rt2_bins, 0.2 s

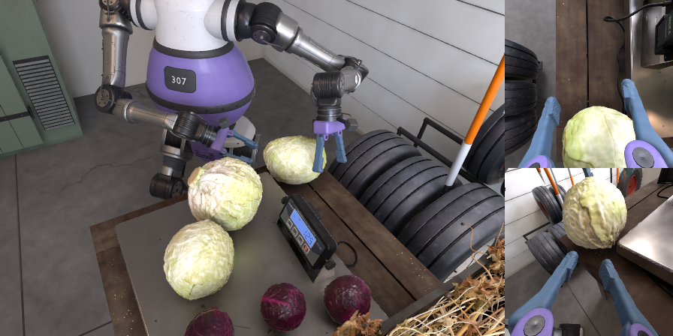R 321 297 62, -17 91 -39, 90 -2 -43, 38. L 366 540 124, 39 22 -89, 82 -51 24, 100. Camera 1106 522 739, -71 -20 -67, -29 96 2

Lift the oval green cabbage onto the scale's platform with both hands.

0 127 132 126 132 122 128 158 124 131 124 100 125 135 0
